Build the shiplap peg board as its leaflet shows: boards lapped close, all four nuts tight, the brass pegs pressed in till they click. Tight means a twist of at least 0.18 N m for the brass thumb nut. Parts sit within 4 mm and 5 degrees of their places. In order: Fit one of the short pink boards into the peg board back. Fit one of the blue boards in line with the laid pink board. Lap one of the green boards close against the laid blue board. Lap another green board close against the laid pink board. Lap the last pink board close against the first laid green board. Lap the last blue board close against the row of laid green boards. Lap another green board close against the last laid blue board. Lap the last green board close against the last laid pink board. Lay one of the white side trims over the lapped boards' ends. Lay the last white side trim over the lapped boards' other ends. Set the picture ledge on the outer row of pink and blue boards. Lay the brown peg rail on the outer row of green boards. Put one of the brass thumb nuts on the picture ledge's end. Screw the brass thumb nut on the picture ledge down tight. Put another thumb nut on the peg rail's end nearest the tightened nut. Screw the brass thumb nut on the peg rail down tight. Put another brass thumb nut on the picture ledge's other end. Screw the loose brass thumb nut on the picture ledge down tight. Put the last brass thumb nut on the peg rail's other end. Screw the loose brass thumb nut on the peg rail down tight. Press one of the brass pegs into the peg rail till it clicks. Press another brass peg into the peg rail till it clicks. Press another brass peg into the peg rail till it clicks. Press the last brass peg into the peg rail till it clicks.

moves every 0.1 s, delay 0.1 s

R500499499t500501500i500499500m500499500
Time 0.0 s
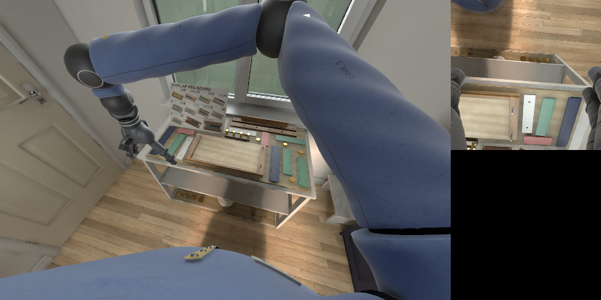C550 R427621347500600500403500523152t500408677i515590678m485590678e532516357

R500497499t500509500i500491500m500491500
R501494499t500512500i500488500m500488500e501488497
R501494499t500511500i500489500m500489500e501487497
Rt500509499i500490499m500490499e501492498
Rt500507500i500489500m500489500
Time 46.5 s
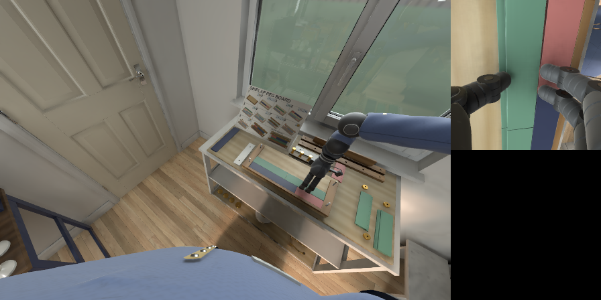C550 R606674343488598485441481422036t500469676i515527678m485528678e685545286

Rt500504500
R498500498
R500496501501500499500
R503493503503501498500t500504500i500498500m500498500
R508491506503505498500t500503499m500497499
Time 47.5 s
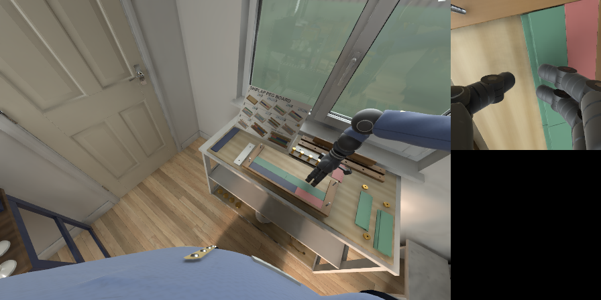C550 R620671350489599492418486444028t500474676i515524678m485525678e688545278

R540498518502532496500
R540498518501532496500
R540500517501532496500
R540498518501532496500
R540498518500531496500
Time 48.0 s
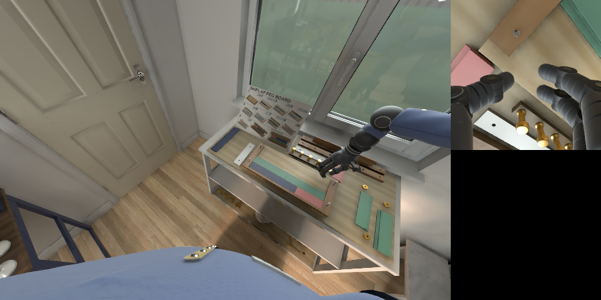C550 R641672360493600499400493500029t500473676i515525678m485525678e691546271

R539498518500531496500
R538499518499531496500e498500507
R535498517499529496500e496498511
R528498514499522497500
R519497509500515498500
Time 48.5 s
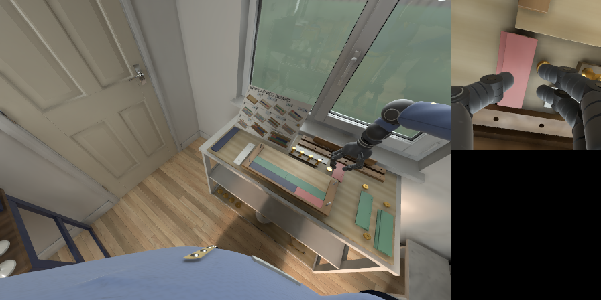C550 R661671370498600500414499552029t500473676i515525678m485525678e691546272

R509498503500508498500
R502498500
hold
hold
R499506500
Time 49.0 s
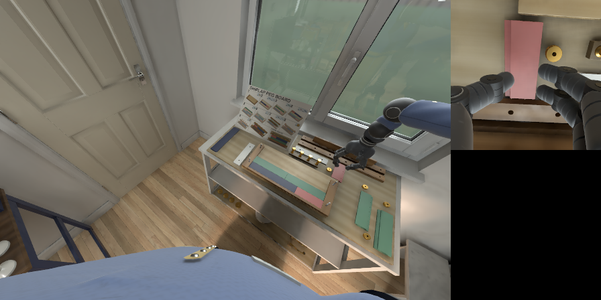C550 R665671371500600500420500560029t500473676i515525678m485525678e690547273

R499513500501499500500
R499516499
R499513499
R498510500
R498508499t500503500i500497500m500497500
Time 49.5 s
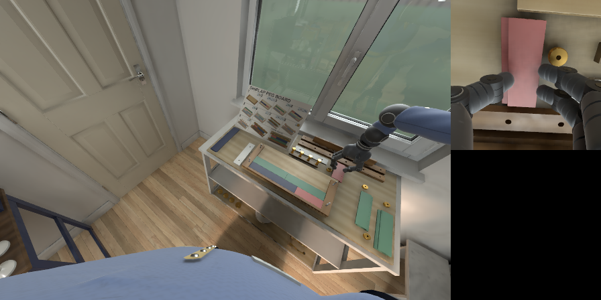C550 R665678371500600500420500559029t500473676i515525678m485525678e690550274

R499505499t500504500i500496500m500496500
Rm500496500
R499503499500500500500t500504500i500496500m500496500
Rt500504500i500495500m500496500
R499504499t500504500m500496500
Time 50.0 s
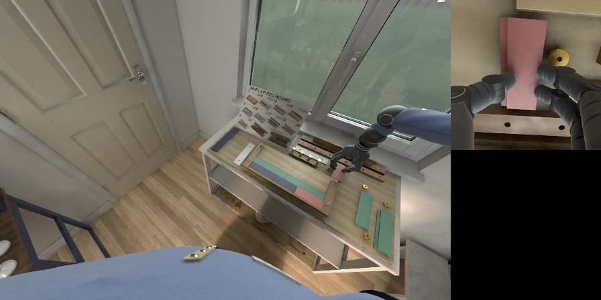C550 R666679372501600500420500559024t500476676i515523678m485522678e690551275

Rt500499500i500495500m500495500
R499503499i500494500m500495500
R500502499m500494500
R500501498i500494500m500494500
R501500498i500493499m500494499
R500498498i500493499m500499499
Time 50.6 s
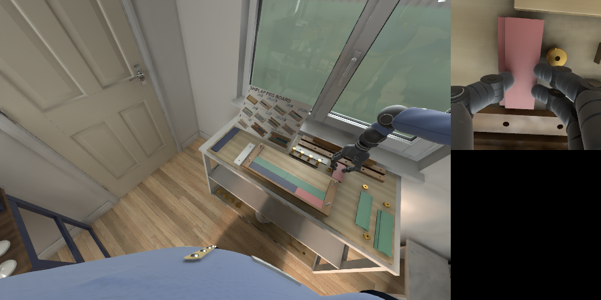C550 R665679372500600500420500559023t500473677i515519679m485518679e690550275

R500495498t500501500i500493499
Rt500504499i500497499m500496499
Rt500508497i500494497m500494498
Rt500512496i500492496m500491497
hold
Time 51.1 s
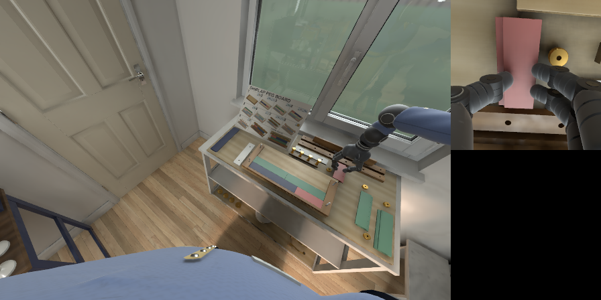C550 R665678371500600500420500559022t500472677i515517679m485517678e690550274

R499496499
R498486499e500493500
R495475500500499500500
R484463502500493500500
R470459505500487500500
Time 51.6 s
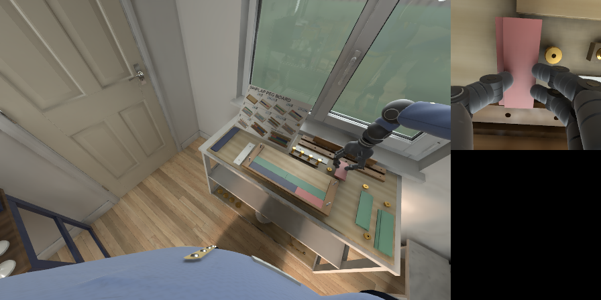C550 R664671371500600500419500558022t500472677i515517679m485517678e690547274

R453470508500480500500
R441486510499474499500e487491531
R435496512499471499500e483493538
R434498513499471500500e482495538
R434499511499471501500e480497538
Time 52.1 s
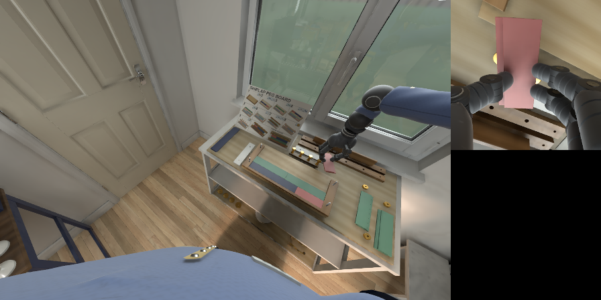C550 R637661377501600501402501519022t500472677i515517679m485517678e686540284

R434497511500471501500
R435498511500471500500
R434498510500472500500e472498542
R434499511500472500500e470497542
R435499511500471500500e468497541
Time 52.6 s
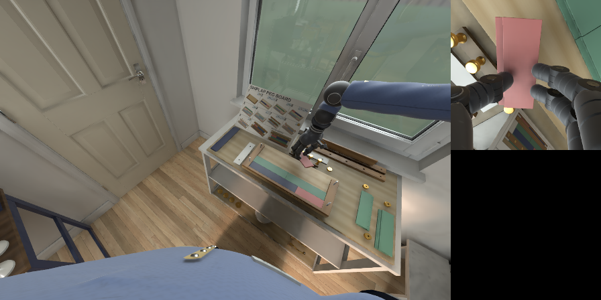C550 R603661383501600500405501468022t500472677i515517679m485517678e673538306

R435499511499471501500e463499542
R435499510499472501500e462498540
R440502510500474500500
R450508508501478500500
R468515505501486500500
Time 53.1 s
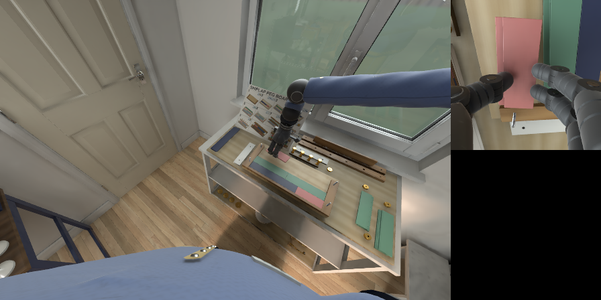C550 R571662388501600499433500426022t500472677i515517679m485517678e653536327

R486519501500494501500
R497513500
hold
R499498499501500500500
hold
